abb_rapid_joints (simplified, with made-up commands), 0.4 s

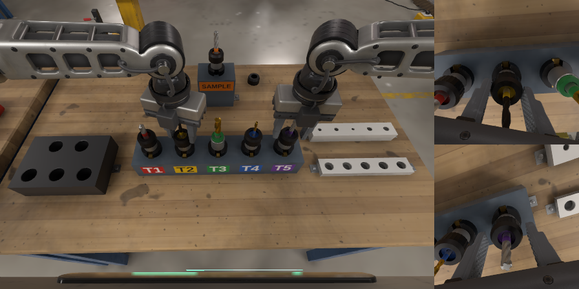R joints 88 45 -104 113 -97 77 -108, 394 -167 127, 0 0 -100, -7 -100 0, 52. L joints 83 30 -97 108 -99 82 -117, 390 79 126, 0 0 -100, -28 -96 0, 41. Torso joints 480. Base. Head 0 57. Camera 110 0 519, 54 0 -84, 0 -100 0
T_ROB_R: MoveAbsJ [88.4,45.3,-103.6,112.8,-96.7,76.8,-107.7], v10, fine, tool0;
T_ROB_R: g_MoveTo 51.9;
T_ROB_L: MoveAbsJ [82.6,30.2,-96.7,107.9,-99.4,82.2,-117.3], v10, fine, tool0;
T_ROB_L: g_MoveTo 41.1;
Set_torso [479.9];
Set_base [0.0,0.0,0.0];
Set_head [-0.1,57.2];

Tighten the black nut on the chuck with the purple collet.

T_ROB_R: MoveAbsJ [90.5,45.0,-105.4,112.8,-95.5,76.0,-158.9], v30, fine, tool0;
T_ROB_L: MoveAbsJ [83.4,30.2,-96.9,108.1,-98.8,82.1,-128.8], v10, fine, tool0;
T_ROB_L: g_MoveTo 31.1;
Set_torso [476.7];
Set_base [-0.2,0.1,0.0];
Set_head [0.0,57.1];
